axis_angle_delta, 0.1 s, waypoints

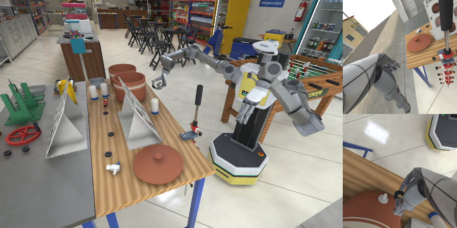R 564 -648 885, 77 -42 -48, -39 28 -88, 14, tips 16 29 122, 18 71 124, 7 47 75, -11 45 66. L 657 150 1027, 0 0 -100, -100 0 0, 104, tips 9 10 133, 25 -112 135, 7 -113 135, -11 -113 131. Base. Camera 1432 375 1481, -61 -57 -54, -70 71 4

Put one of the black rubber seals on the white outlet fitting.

right position: -0.1 0.0 -0.3; rotation: 0.42 -0.69 -0.59 17.0; gripper: 1.0; thumb: 0.0 0.3 -0.1; index: 0.0 -0.2 -0.1; middle: 0.0 0.0 0.0; ring: 0.0 0.0 0.1
left position: 0.0 0.0 0.0; rotation: -0.24 -0.96 0.11 0.1
base: 0.0 -0.1 0.0
